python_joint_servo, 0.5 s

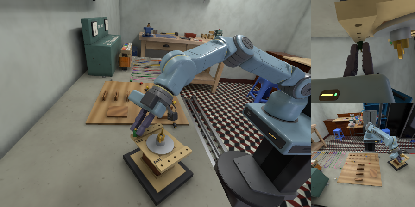R joints -1 69 56 50 -56 41 -19, 807 321 120, 50 51 -70, -71 71 1, 10. Torso joints 440. Base. Camera 810 618 377, -11 -85 -51, -99 7 9
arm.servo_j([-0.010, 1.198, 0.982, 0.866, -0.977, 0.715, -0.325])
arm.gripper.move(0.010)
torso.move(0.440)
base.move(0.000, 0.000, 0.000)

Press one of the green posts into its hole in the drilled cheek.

arm.servo_j([-0.009, 1.196, 0.978, 0.869, -0.970, 0.710, -0.324])
arm.gripper.move(0.025)
torso.move(0.439)
